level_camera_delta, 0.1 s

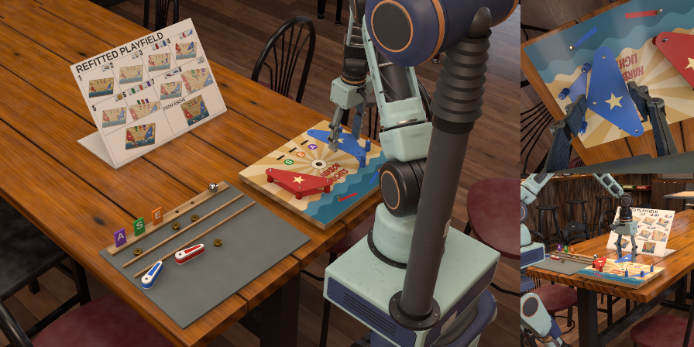R 226 1041 1501, -4 100 3, -76 -1 -65, 73. Base. Camera 1154, 0 61 79, 100 0 0

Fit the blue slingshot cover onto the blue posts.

R514501513500516500492 B500500500
